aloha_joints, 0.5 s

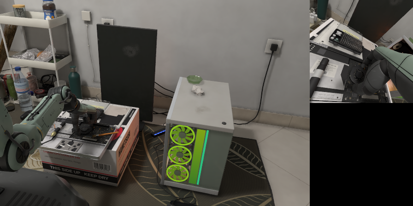R joints -98 6 88 -17 -61 30, 43 538 263, 0 0 -100, 31 95 0, 39, tips 19 16 149, 19 97 150, 8 52 84, -14 49 75. Torso joints 191. Camera 532 -326 943, -16 86 -49, 98 21 5
[-1.706, 0.096, 1.541, -0.304, -1.061, 0.518, 0.34, 0.019, 0.016, 0.149, 0.019, 0.097, 0.150, 0.008, 0.052, 0.084, -0.014, 0.049, 0.075, 0.191]

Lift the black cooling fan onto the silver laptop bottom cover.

[-1.706, 0.097, 1.531, -0.306, -1.051, 0.522, 0.30, 0.019, 0.020, 0.149, 0.019, 0.092, 0.150, 0.008, 0.052, 0.089, -0.014, 0.049, 0.080, 0.191]
